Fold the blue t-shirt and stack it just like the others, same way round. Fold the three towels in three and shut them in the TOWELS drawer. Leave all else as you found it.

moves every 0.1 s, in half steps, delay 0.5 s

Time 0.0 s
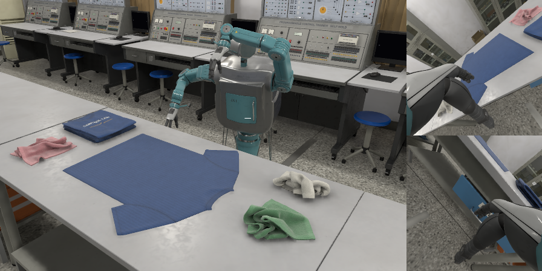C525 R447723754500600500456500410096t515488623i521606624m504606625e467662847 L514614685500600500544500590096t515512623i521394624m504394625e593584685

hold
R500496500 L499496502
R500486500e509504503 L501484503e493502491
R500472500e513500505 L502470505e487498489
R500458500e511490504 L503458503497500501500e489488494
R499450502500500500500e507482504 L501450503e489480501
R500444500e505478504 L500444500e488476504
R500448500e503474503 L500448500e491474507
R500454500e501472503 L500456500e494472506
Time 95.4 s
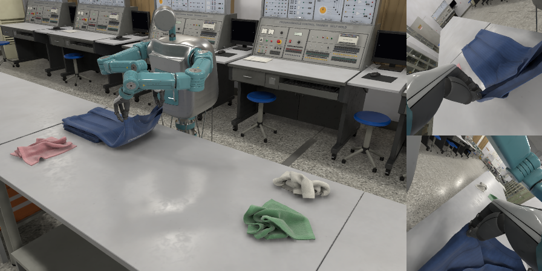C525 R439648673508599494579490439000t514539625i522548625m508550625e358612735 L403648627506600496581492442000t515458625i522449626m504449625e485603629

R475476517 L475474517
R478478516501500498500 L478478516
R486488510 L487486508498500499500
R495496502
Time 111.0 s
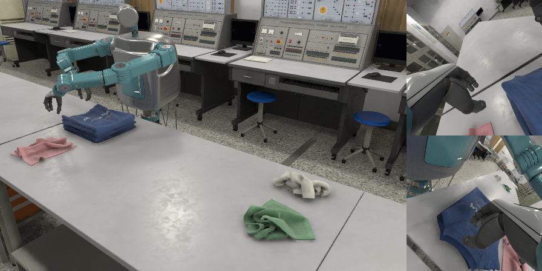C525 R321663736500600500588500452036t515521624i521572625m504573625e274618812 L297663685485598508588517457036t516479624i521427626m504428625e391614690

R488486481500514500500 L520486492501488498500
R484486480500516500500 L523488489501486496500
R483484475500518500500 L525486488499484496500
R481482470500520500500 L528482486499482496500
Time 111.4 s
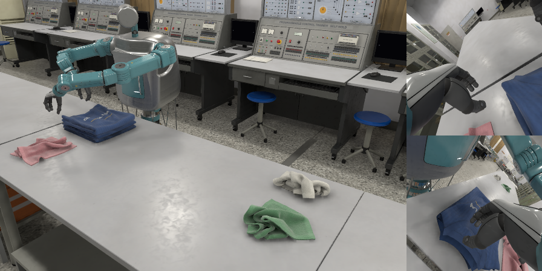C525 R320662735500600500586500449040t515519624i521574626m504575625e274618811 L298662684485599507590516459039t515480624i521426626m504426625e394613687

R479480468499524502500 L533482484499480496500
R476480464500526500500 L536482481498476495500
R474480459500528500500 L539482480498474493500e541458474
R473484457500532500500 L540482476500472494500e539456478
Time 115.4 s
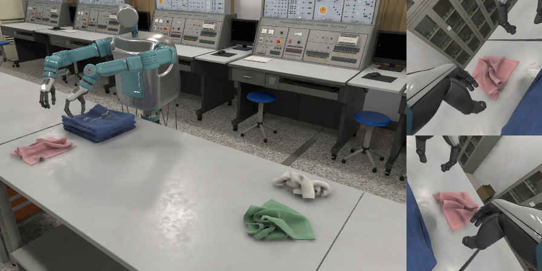C525 R294655681500600500486500401034t515522624i521571626m504571625e282614776 L340655649500600500583500556033t515477624i521430626m504429625e433593666

R498530476499486502500i500502500 L505540485499532502500
R500534477499486502500 L505544485499534502500
R498538474498486499500 L503550486499534502500
R501540473498486499500 L503556486500532500500
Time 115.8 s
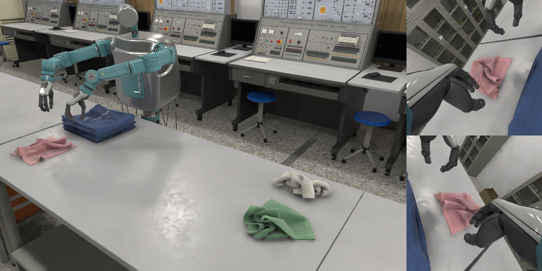C525 R293659678500600499492499400026t516528624i521568625m504570625e284617773 L341660647499600499591501542023t516472624i521435625m504432625e434597665

R502544475498486499500 L504560489500532500500
R503544478497486501500 L503560492499532502500
R502542482499490502500 L501560496497524501500
R503542484500494500500 L498558499498514499500
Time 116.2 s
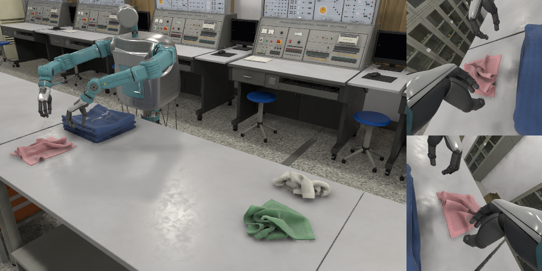C525 R292665672500600499503499400031t515524625i521570625m504570625e288620768 L342668644498600500598502519026t515474624i521433625m504432625e434606665

R502538488500494500500 L498550499498508499500
R501536492 L496540501500506500500
R501532496500498500500 L491524501
R499528497 L489512502
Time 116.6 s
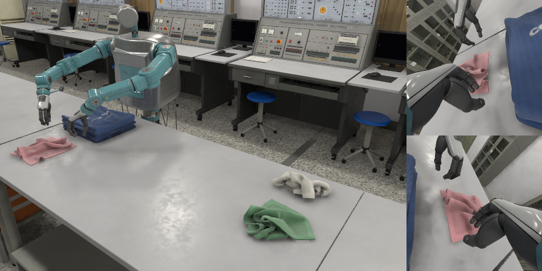C525 R293676667500600498514498401031t515524625i521570625m504570625e293623763 L343683642498600501600502495027t515474624i521433625m504432625e430618668

R499524497 L484504503
R500522500 L480504504
R500518500 L478502503
R500514500 L480500504
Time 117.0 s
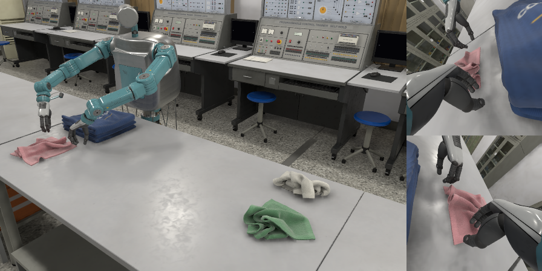C525 R293683665501600498516498401031t515524625i521570625m504570625e298627759 L342691642498600501600502491027t515474624i521433625m504432625e425623671

R500512500 L484500503
R500512500 L485502501
R500510500 L485502501
R500508500 L487502502
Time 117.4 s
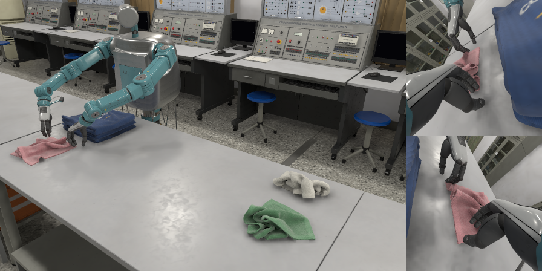C525 R293688665501600498517498401031t515524625i521570625m504570625e300628758 L338692642498600501600502490027t515474624i521433625m504432625e420624673

R500508500 L489500502
R500506500 L489500502
R501506498 L489500501
L491500501
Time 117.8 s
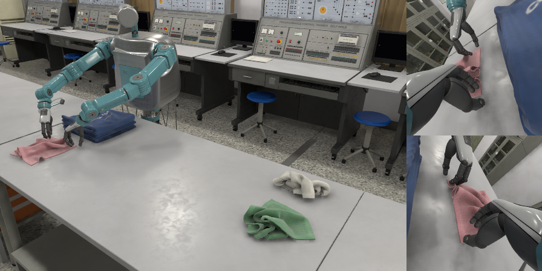C525 R293690665501600498517498401031t515524625i521570625m504570625e301629758 L335692643498600501600502491027t515474624i521433625m504432625e416625675

R500502500
hold
hold
hold
